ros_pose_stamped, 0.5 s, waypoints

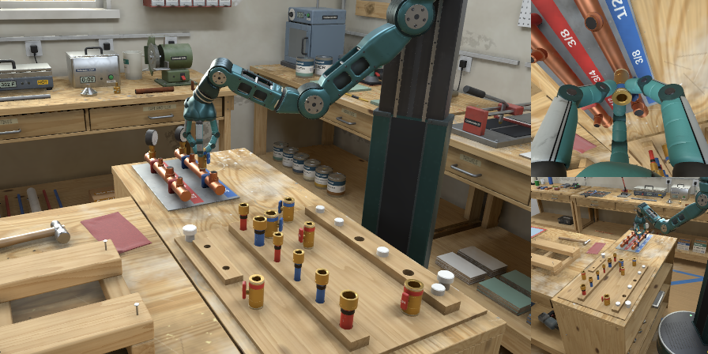R 363 -487 107, 3 3 -100, -5 100 3, 16, tips 0 -13 151, 15 8 150, -17 10 152. Base. Camera 1513 369 594, -81 -45 -37, -49 87 3
pose: {position: {x: 0.3627, y: -0.4870, z: 0.1066}, orientation: {x: -0.025, y: 0.999, z: 0.013, w: 0.017}}
gripper: {position: 0.0160}
thumb: {thumb_x: 0.0000, thumb_y: -0.0126, thumb_z: 0.1512}
index: {index_x: 0.0146, index_y: 0.0084, index_z: 0.1505}
middle: {middle_x: -0.0169, middle_y: 0.0097, middle_z: 0.1522}
base: {forward: 0.0000, left: 0.0000, turn_left: 0.000}

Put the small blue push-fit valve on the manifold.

pose: {position: {x: 0.3625, y: -0.4871, z: 0.1068}, orientation: {x: -0.025, y: 0.999, z: 0.013, w: 0.016}}
gripper: {position: 0.0226}
thumb: {thumb_x: 0.0000, thumb_y: -0.0171, thumb_z: 0.1519}
index: {index_x: 0.0174, index_y: 0.0105, index_z: 0.1511}
middle: {middle_x: -0.0200, middle_y: 0.0120, middle_z: 0.1528}
